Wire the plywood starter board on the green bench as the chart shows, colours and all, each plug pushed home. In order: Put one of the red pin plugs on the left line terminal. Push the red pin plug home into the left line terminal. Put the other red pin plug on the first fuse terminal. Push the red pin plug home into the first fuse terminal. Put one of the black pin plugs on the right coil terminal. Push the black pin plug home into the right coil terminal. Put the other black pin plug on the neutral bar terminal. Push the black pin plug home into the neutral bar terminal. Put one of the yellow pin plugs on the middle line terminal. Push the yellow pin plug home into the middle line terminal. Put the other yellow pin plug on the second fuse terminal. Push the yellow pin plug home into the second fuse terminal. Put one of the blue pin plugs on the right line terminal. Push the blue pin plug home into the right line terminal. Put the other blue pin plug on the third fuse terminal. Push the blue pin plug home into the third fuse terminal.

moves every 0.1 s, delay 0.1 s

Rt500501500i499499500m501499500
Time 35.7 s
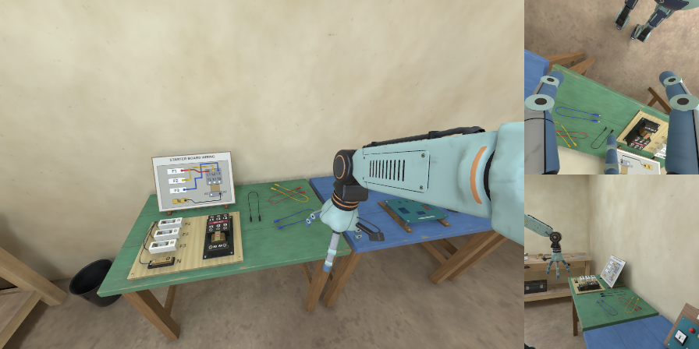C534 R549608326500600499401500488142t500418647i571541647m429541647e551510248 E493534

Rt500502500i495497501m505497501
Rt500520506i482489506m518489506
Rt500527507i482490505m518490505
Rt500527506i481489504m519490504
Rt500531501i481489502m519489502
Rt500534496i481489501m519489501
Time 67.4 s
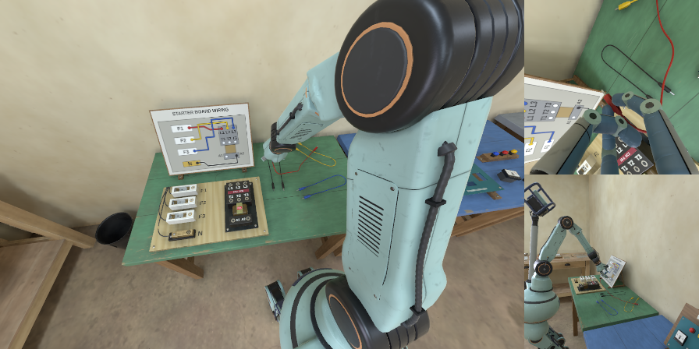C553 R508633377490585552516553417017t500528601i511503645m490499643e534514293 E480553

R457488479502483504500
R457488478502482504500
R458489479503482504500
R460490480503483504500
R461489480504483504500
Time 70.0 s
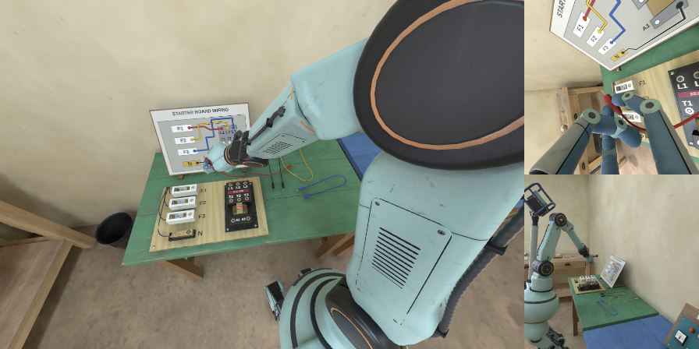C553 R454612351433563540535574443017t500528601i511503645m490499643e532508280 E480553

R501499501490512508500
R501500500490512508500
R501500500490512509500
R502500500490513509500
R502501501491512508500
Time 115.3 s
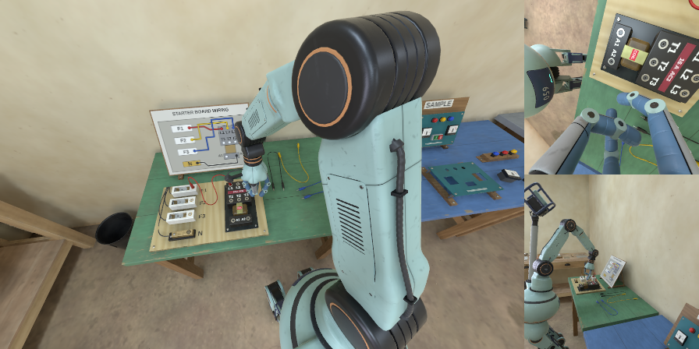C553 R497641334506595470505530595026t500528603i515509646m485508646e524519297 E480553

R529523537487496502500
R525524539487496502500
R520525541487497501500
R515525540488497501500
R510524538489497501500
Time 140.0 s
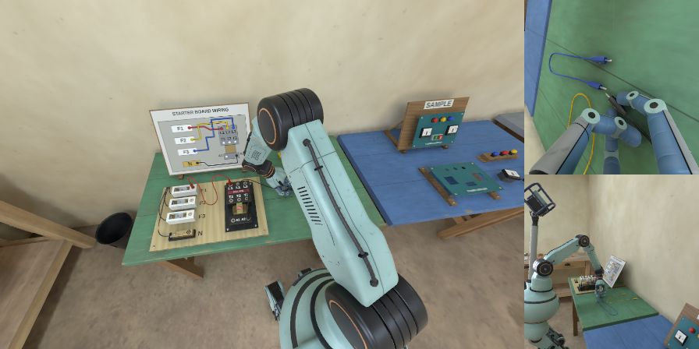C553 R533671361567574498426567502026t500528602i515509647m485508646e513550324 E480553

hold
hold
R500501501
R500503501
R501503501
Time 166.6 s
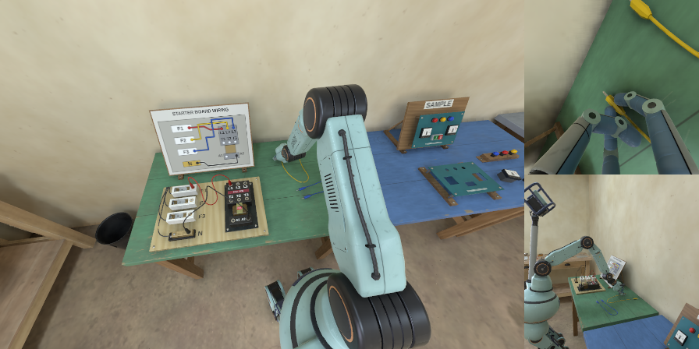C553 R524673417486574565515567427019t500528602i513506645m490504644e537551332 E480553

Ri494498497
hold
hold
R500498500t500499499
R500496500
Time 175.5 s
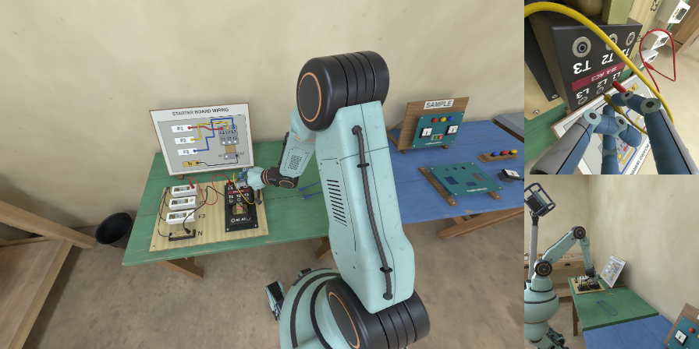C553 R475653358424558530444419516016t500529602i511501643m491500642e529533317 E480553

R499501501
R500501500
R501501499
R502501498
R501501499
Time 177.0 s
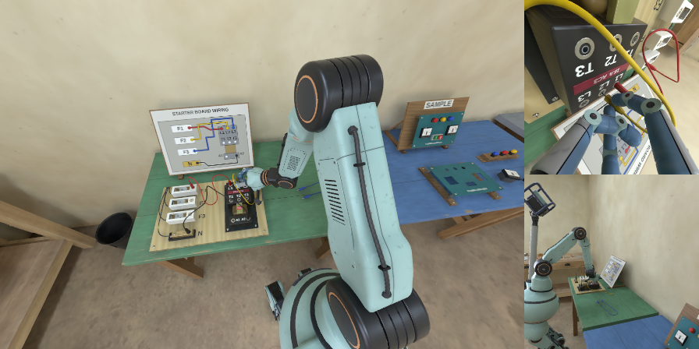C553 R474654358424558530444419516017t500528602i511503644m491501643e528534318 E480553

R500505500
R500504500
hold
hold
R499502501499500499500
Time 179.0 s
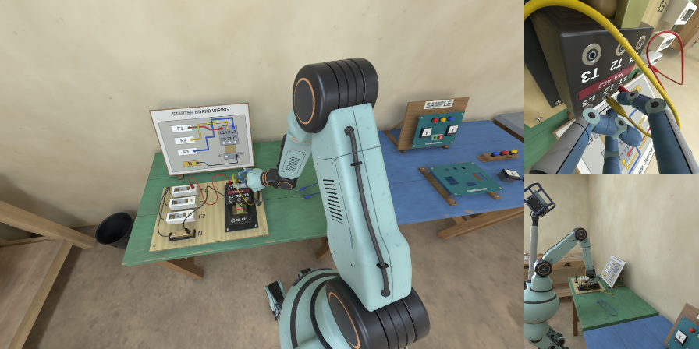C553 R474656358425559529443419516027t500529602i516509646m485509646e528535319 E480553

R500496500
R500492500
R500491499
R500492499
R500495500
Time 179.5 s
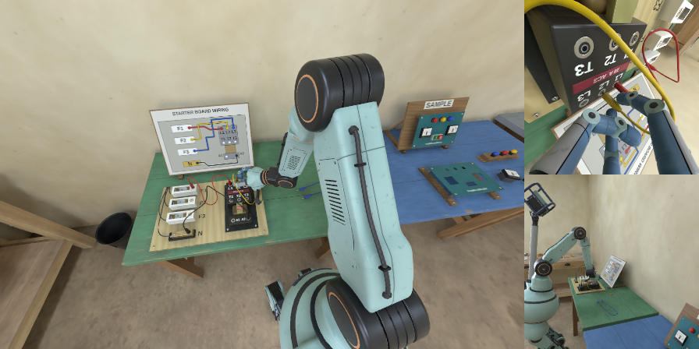C553 R474654358424559529443419516026t500528602i515508647m485509646e529533317 E480553

R500499500
hold
hold
hold
Ri491495499m508496500
Ri484491491m516491491
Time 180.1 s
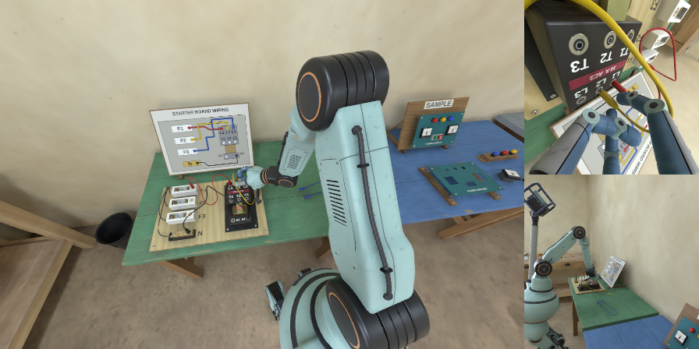C553 R474652358425559529443419516026t500528602i515508647m485509646e529532316 E480553

Ri484491491
Ri484492490m516491490
Ri483494490m516493490
Ri483495490m517495490
Rt500500499
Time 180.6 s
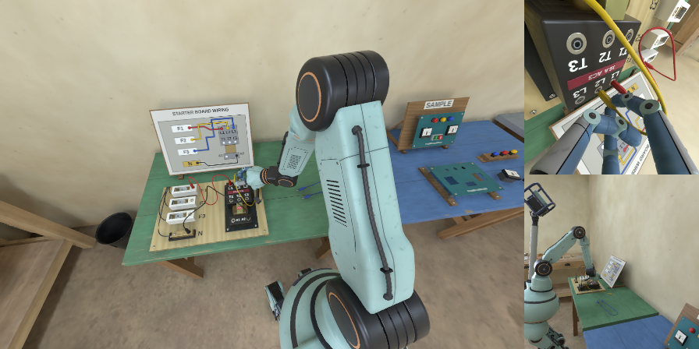C553 R474652358424558529444419516017t500528602i509503644m489503644e529532316 E480553

Rt500499498
hold
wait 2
R501503500
R500506500
R500508500
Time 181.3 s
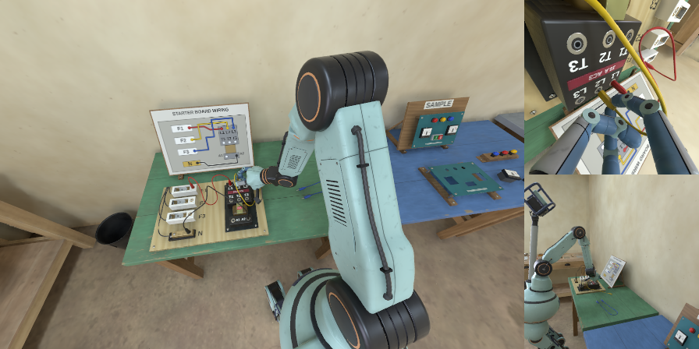C553 R474653358424558529444419516017t500528600i509504644m490505644e528533317 E480553

R500509500
R500510500
R500510500
R500509500
hold
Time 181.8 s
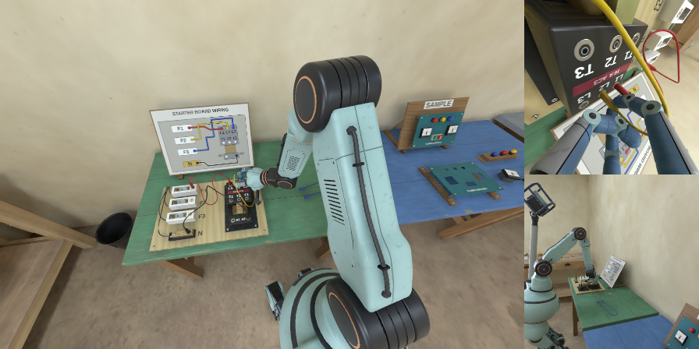C553 R474655358424558530444419516018t500527600i509507645m489507645e528534318 E480553

hold
R500503500
R500500500
R500498500
R501497499
R501498499
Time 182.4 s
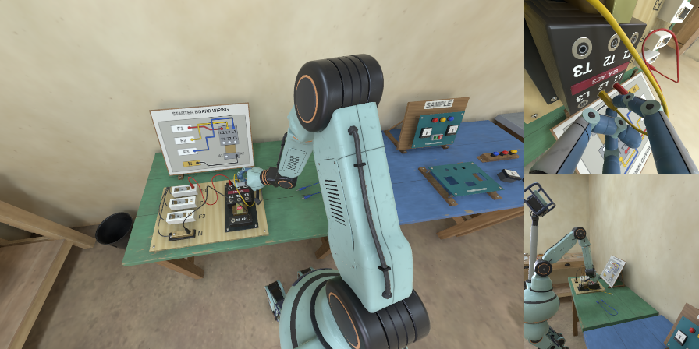C553 R474654358424558529444419516017t500528600i509505644m489505645e528533317 E480553

hold
hold
hold
Rt500500499i507504499m493504499
hold
Ri507505499m493505499
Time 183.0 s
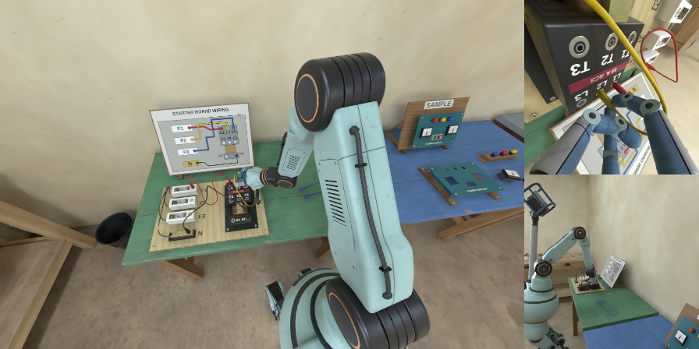C553 R474654358424559529443419516019t500527600i511504643m488505644e528533317 E480553

R501499500t500500501i509506500m493505500
Rt500501502i503503502m499502502
Rt500501502i500501503m502501503
Rt500501502i496499502m504499502
Ri497499502m503499502
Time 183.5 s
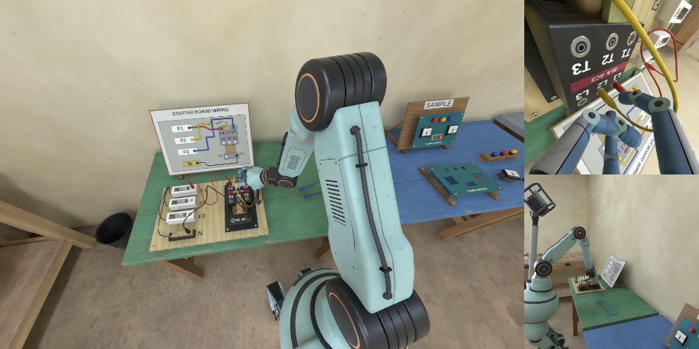C553 R474653358425559529443419516029t500528602i518509645m482509645e529533317 E480553

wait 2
Rm501500500
hold
R502499499
R510492496500502500500
R521484492500504499500
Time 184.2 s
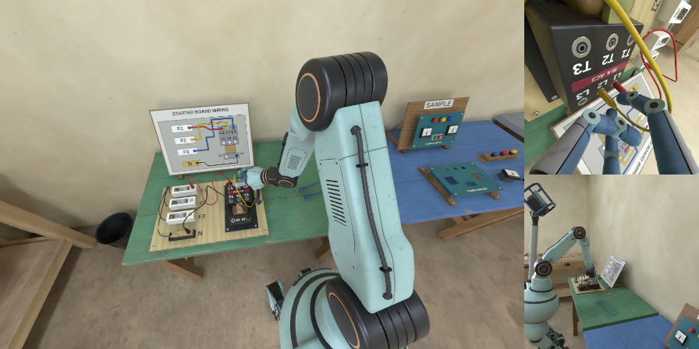C553 R476652357425559530444419517026t500529602i515508646m485509647e530531315 E480553

R533478491500507499500
R538477492501508498500
R527484497503504492500
R515491502505499486500
R508494505506497482500
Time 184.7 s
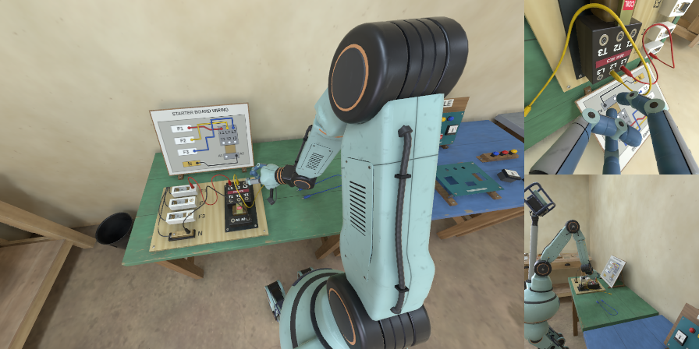C553 R491643355435565539436425517026t500529602i515508646m485509647e537519303 E480553

R507495506505497482500
R507495506505497482500
R508495507505497482500
R507495508504497482500
R506495510503497482500
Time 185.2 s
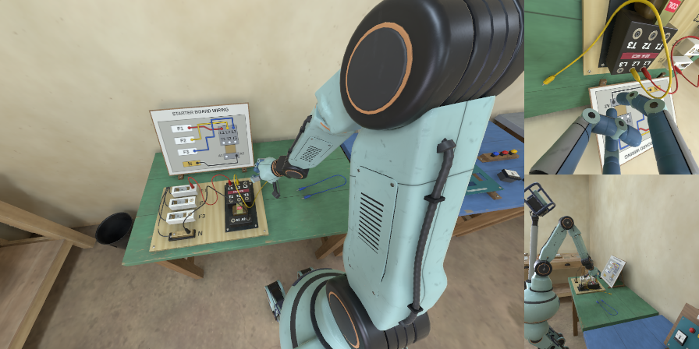C553 R496641359454578542416447507026t500529602i515508646m485509647e536514295 E480553

R506496511503498482500
R506496511503498482500
R506497511501497482500
R506497513500498481500
R505497514500498481500
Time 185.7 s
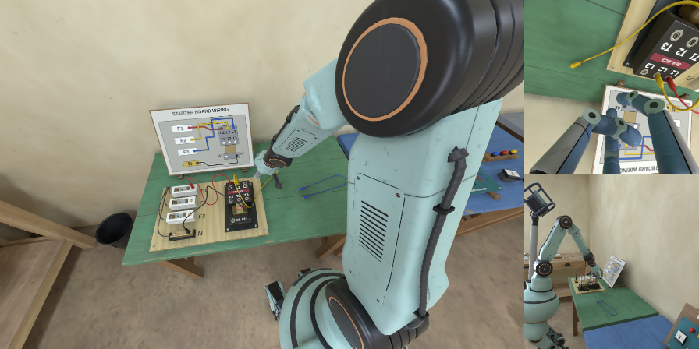C553 R500639365481588544402478500026t500529602i515508646m485509647e533513291 E480553

R504497514499499481500
R504498514498499482500
R505499514498499481500
R504500514497500481500
R503500514496501482500
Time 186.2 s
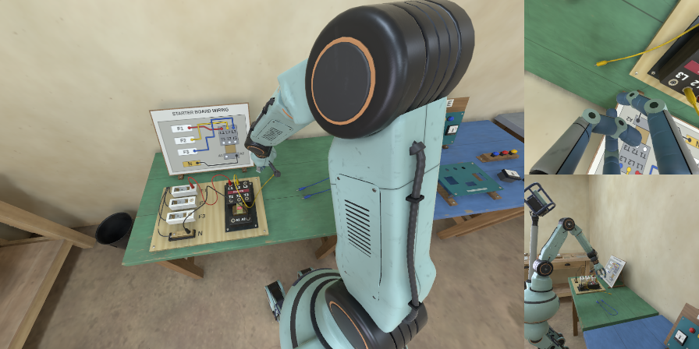C553 R504638372511590541401514497026t500529603i515508646m485509647e527516295 E480553

R503500513496501482500
R504501513495502482500
R503502512494503482500
R503502511494503483500
R503503511493503484500
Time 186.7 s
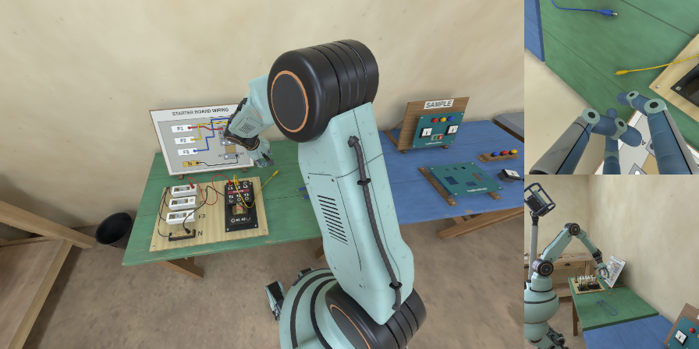C553 R507638379545584530412548497026t500529602i515508646m485509647e516528306 E480553

R503503510492505484500
R503504509492506484500
R503505508491506485500
R504505506491506486500
R505505505492506488500
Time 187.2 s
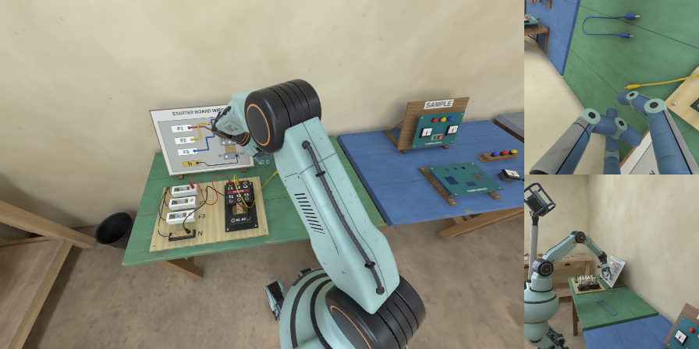C553 R509639383567573513427568496026t500529602i515508646m485509647e508542316 E480553

R503504503495504493500
hold
hold
hold
R501487498
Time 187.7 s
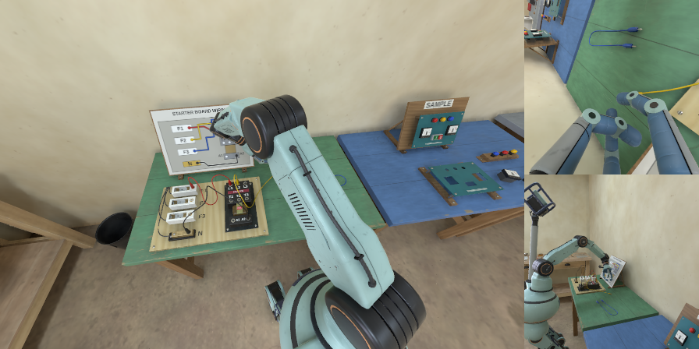C553 R510641384574567505433574495026t500529602i515508646m485509647e505552321 E480553

R501474494500499500500
R502473481500493500500
R504480469500487500500
R503491464500484500500
R502504468500483500500
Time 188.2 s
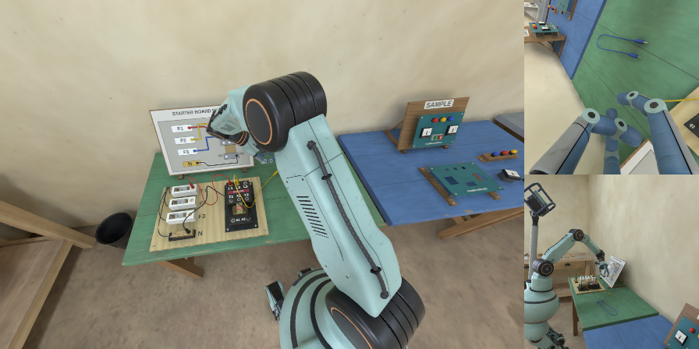C553 R511630373572567518435574484026t500529603i515508646m485509647e509534309 E480553

R501516474500482500500
R501525481500482500500
R500533489500482500500
R500539497500482500500
R500543506500481500500
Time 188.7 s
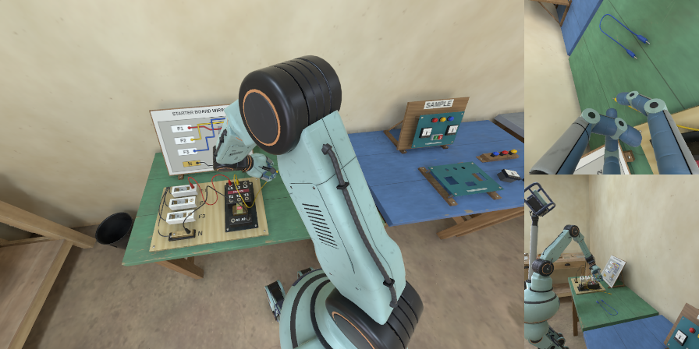C553 R512642365563567540443575465026t500529602i515508646m485509647e509530303 E480553

R500544514500482500500
R500540520500484500500
R500532523500486501500
R500523521500490501500
R501516518500495500500
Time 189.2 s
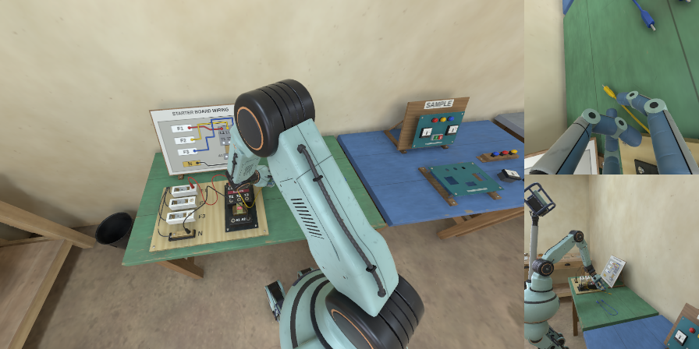C553 R511663374549567556456574449026t500529602i515508646m485509647e505541312 E480553

R500508511
hold
hold
hold
R508504512500498500500
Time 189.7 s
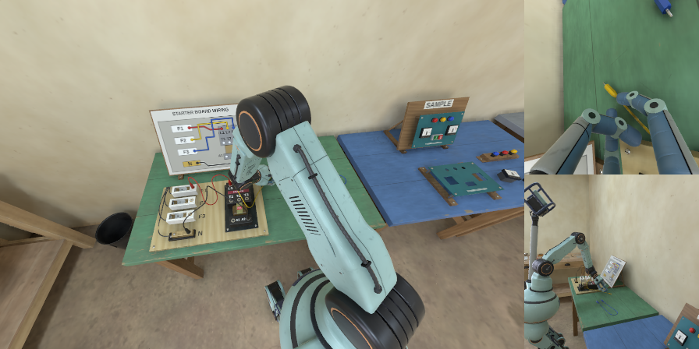C553 R511666378548567557458574448026t500529603i515508646m485509647e505545315 E480553

R516508521500496500500
R515511519500496500500
R510511511500496500500
R504507505
hold
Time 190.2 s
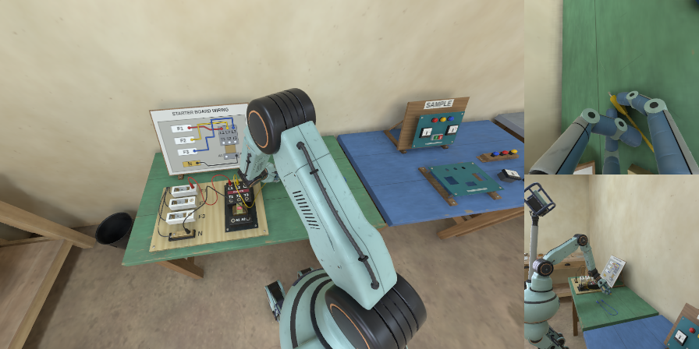C553 R517671385544567560461574445026t500529602i515508646m485509647e508548320 E480553

hold
hold
R500502500t500500499
R500504500t500499500
R500503500
R500502500t500500501
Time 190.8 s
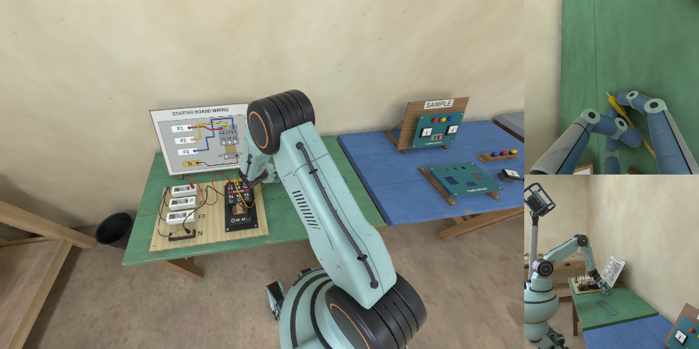C553 R517672386544567560461574445026t500529602i515508646m485509647e508550321 E480553

hold
Ri500502501m500502501
Rm500503501
Rt500500499i499504501m499504501
R500501501i499505501m499505501
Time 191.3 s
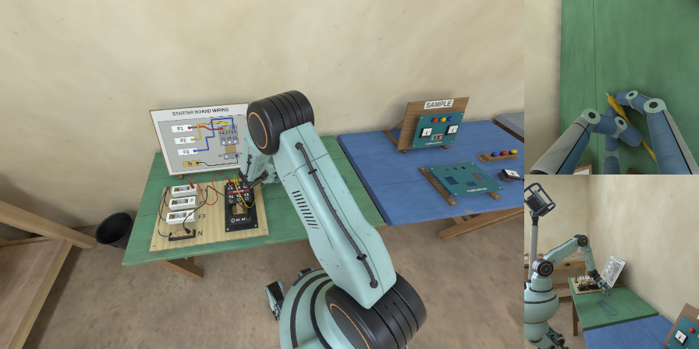C553 R517672386544567560461574446025t500529603i515508647m485508647e508550321 E480553

Ri492498497m508498497
hold
Ri494497497m507497497
Ri496500498m504500498
hold
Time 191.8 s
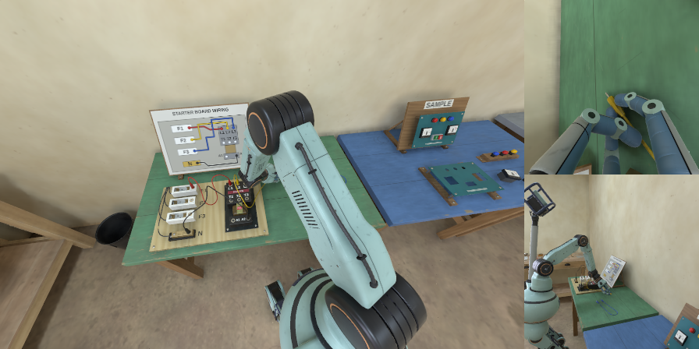C553 R517673386544567560461574445021t500528602i512507646m488507646e508550321 E480553

hold
Rt500500499
hold
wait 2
R500498500
R500496500
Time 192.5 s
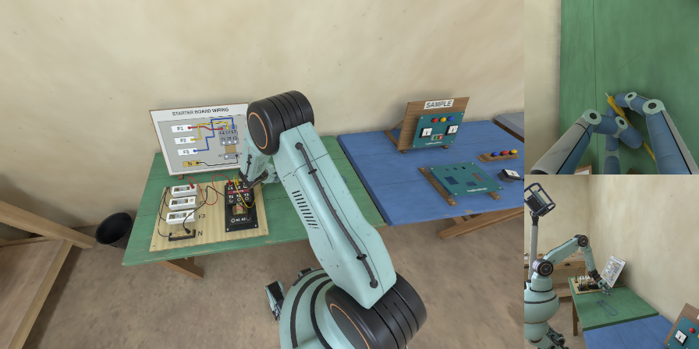C553 R517673386544567560461574446022t500529601i512507645m488507645e508550321 E480553

R500493500
R500490500t500500501
R500488500
R500488500
R500492500
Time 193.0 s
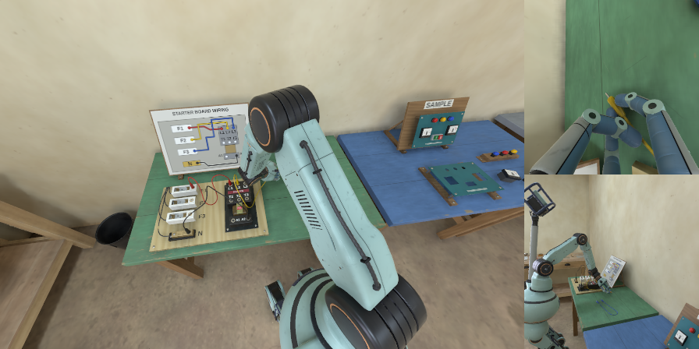C553 R517668386544567560461574446022t500529602i512507645m488507645e509546319 E480553

hold
hold
Rt500499498i490494497m510494497
Rt500499499i485491490m515491490
hold
Rt500500501i486496491m514496491
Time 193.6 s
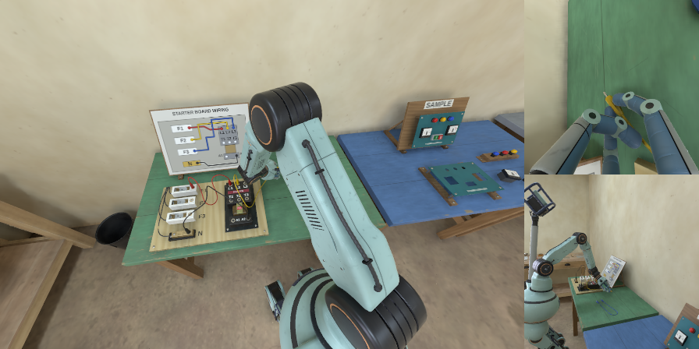C553 R517666386544567560461574446018t500528601i511502645m489503645e510545319 E480553

Ri487501493m513500493
Rt500501502
Ri487502494
hold
hold
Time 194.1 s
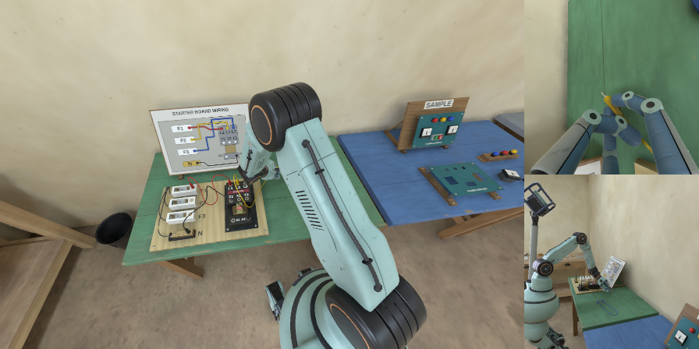C553 R517666386544567560461574446018t500529603i511502643m488503644e510545319 E480553

hold
R499484499501501501500
R498468498502502502500
R496459497503506506500
R494456495505510509500
R491455493506512511500
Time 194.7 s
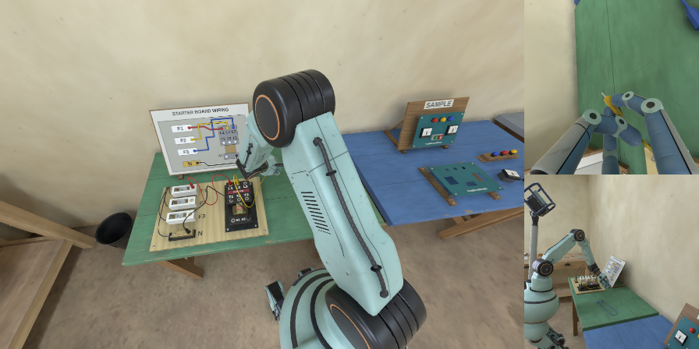C553 R516655385543567560455574450018t500529603i511502643m488503644e513536313 E480553

R489457491506513512500
R486458490506513512500
R484461488506513512500
R482464487506513512500
R480465486506513511500
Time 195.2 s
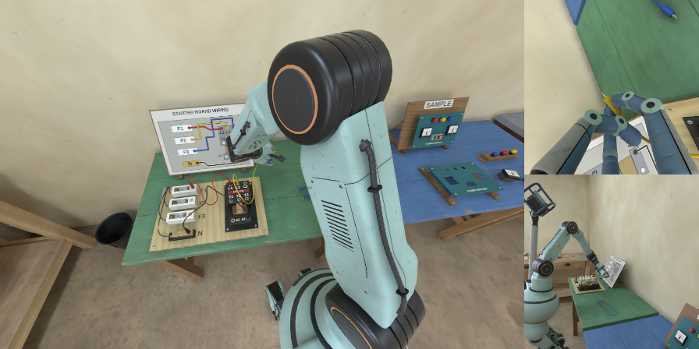C553 R508629379542570558428564474018t500529603i511502643m489503644e519520296 E480553

R478467484506513512500
R476469483506513512500
R475471482507513512500
R474473482507512512500
R473476481506512512500
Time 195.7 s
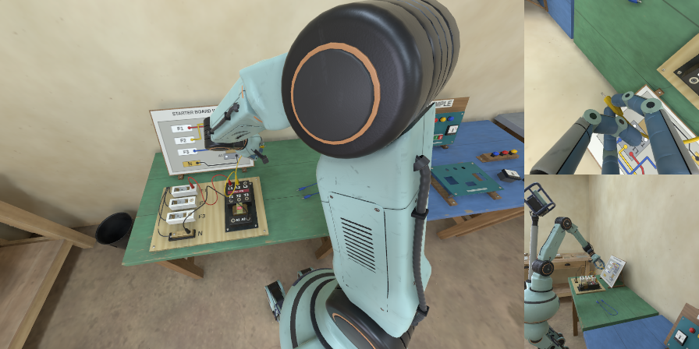C553 R497614370540572557413549499018t500529603i511502643m489503644e521514287 E480553

R473478480506513511500
R471480480506513511500
R470482479506513512500
R470484479506513512500
R470486479506512512500
